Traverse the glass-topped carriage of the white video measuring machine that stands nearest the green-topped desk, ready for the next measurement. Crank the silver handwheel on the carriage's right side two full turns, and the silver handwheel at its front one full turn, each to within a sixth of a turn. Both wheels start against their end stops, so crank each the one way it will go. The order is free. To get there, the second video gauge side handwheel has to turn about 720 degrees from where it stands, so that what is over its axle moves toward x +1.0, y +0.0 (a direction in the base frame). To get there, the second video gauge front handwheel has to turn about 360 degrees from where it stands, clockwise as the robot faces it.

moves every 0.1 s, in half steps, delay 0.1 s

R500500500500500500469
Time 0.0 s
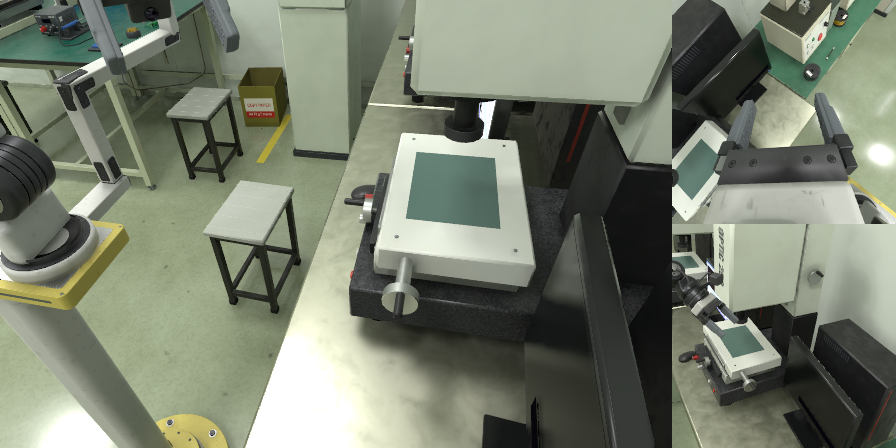C541 R473526323539557427413498451068

R504510502503500499500
R511528505506502496500
R520552509510502492500
R529570513514502489500
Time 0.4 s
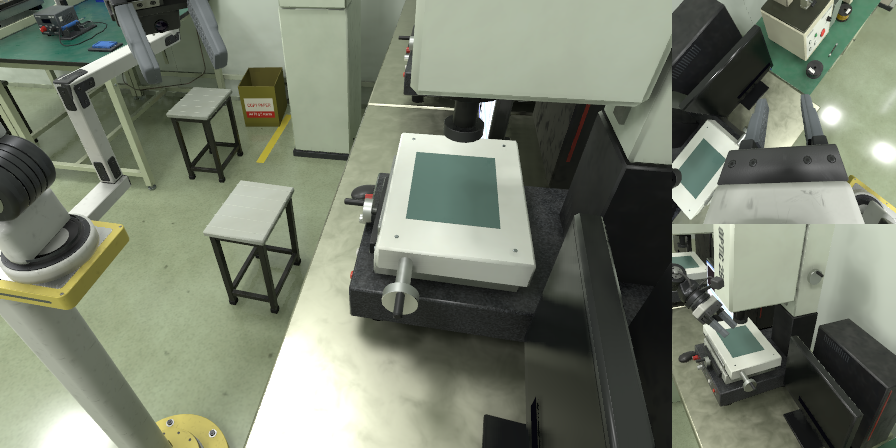C541 R475531324540558430412502452037

R532586517519504487500
R535598520522504486500
R538604523523504484500
R538606523523504482500
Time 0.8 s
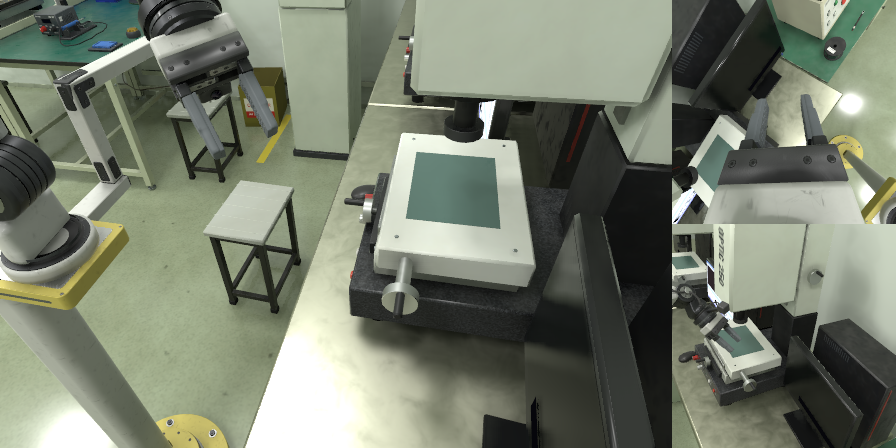C541 R482549328544563436412516455037

R538606523526504481500
R540606524528504482500
R540604524530504483500
R540602524532502483500
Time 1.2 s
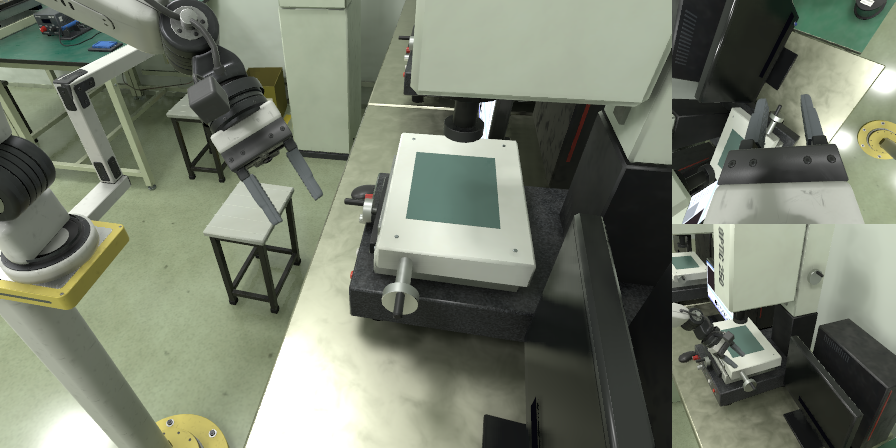C541 R490572333551568448414536463037

R540598522532502482500
R540592522534502482500
R539580522535500485500
R539570520536500488500
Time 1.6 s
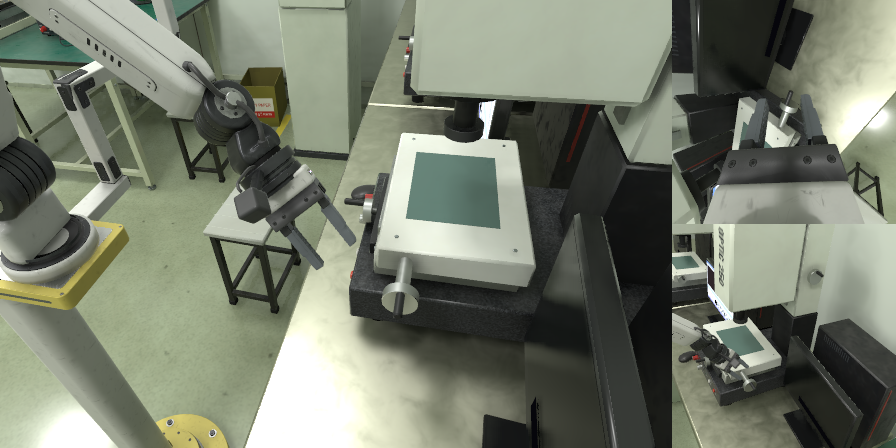C541 R499592338559573465419554476037

R536562516535500490500
R535554516535498491500
R530542511534498493500
R523532508528498495500
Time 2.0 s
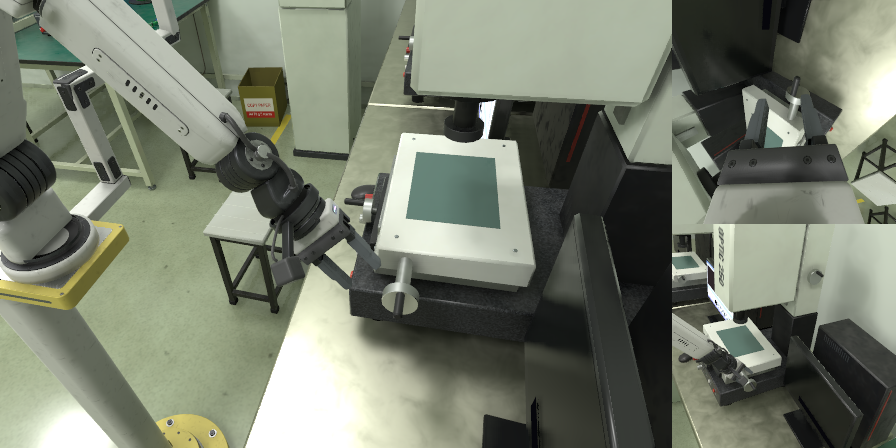C541 R506605342564575485423563491037

R516526507524498500500
R516524507525498503500
R520524509530498502500
R518524508531498503500
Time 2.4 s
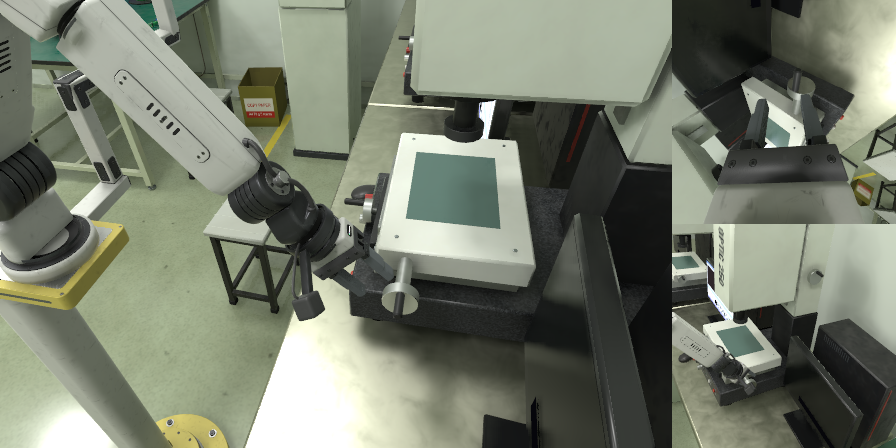C541 R510611343564577501423564502037

R515520507528498506500
R511516505524498506500
R508512506519498506500
R505508504515500505500
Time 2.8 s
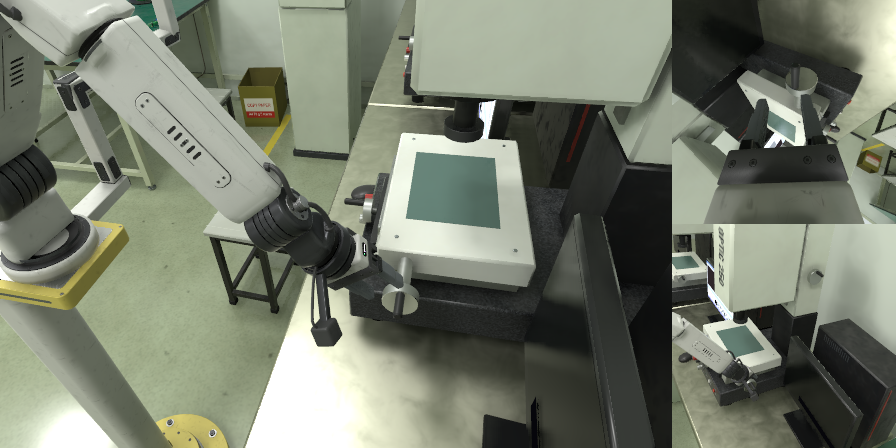C541 R513615345561578517421559513037

R504504502509500504500
R502502501505500502500
R502502501
hold
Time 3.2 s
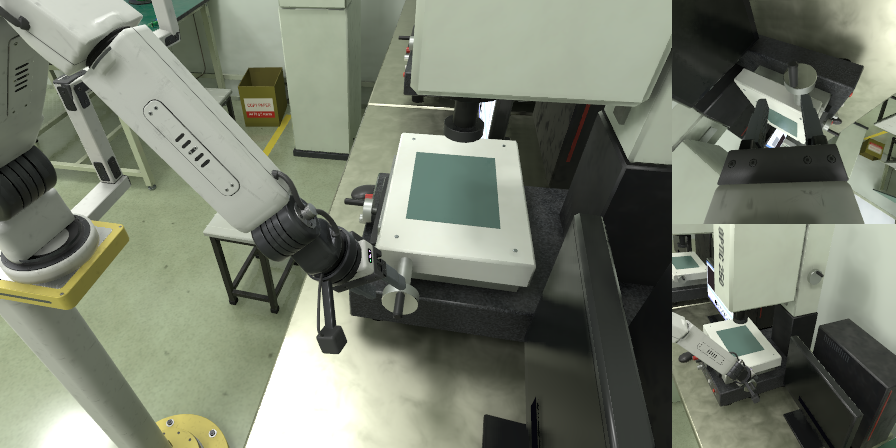C541 R514616345559578522419556517037

hold
hold
R505520502
R513542506
R520558509502502501500
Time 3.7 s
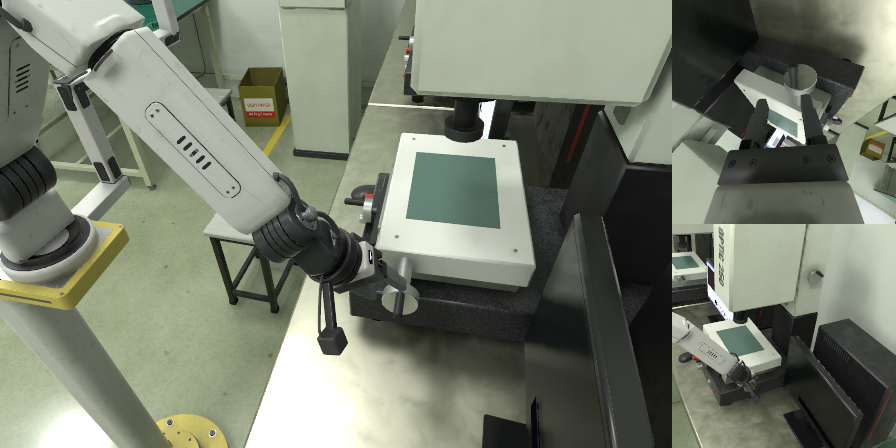C541 R515617346559578522419556517037

R525560507
R524548504
R518532504
R510518502
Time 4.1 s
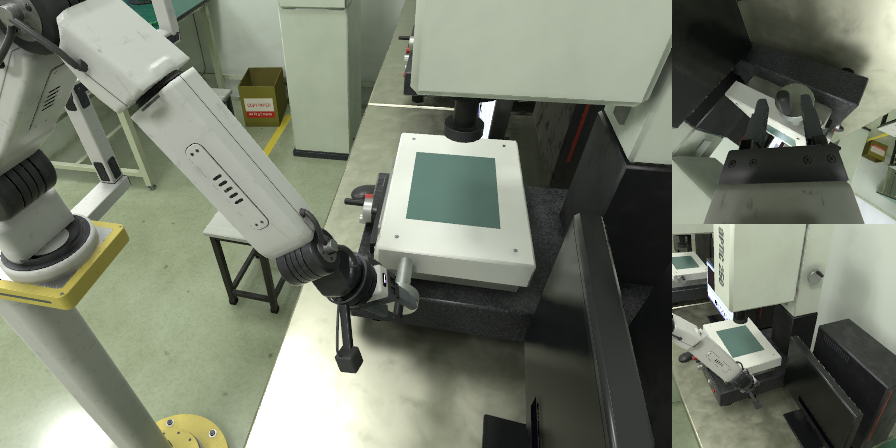C541 R519629347559578522419556518037

R506508501
hold
R500500500
hold
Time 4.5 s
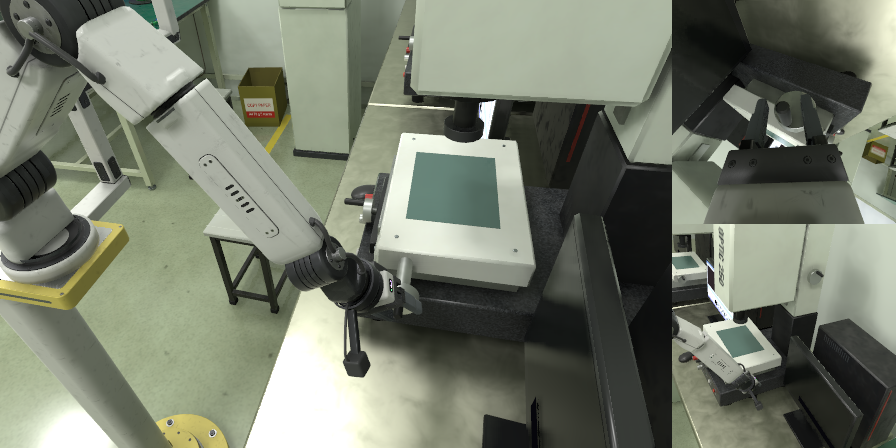C541 R521632347559578522419556518037

hold
R500500500500500500475
R500498500
hold
hold
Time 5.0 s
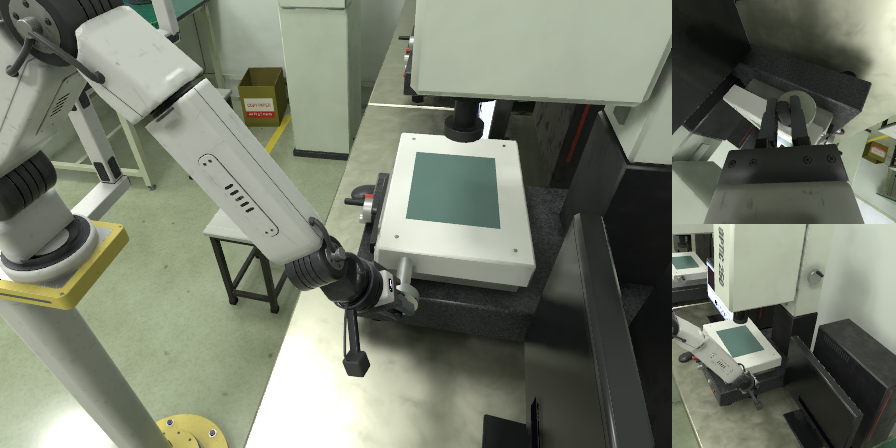C541 R521631347559578522419556518013

R505500498500500500497
R511504496
R521512492
R528518491
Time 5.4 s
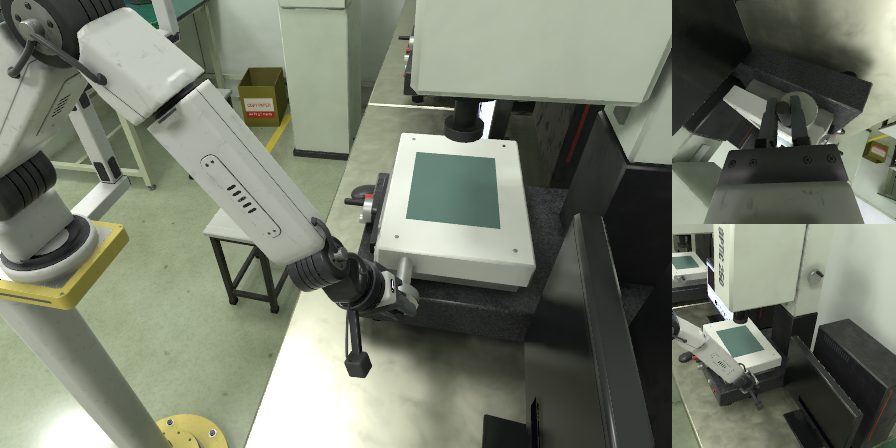C541 R522632347558578522419555518014

R526528492
R520532494
R513536495
R506536496
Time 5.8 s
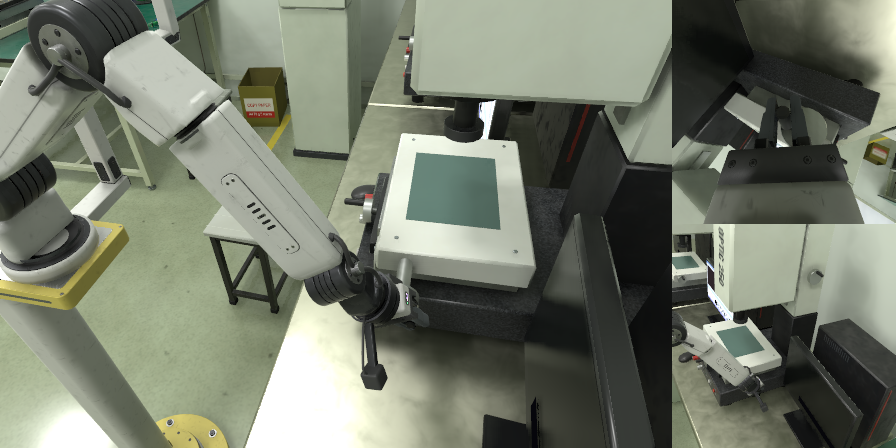C541 R527638345559578522419556518014

R501534498500500500508
R496536498498500499507
R491530500
R484524502
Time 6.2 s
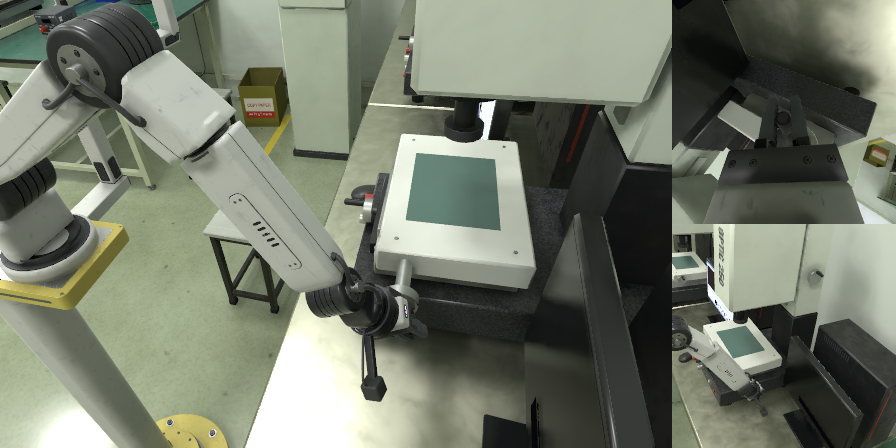C541 R526643345559578522419556518014

R477514503
R470506504
R467494505
R469484506
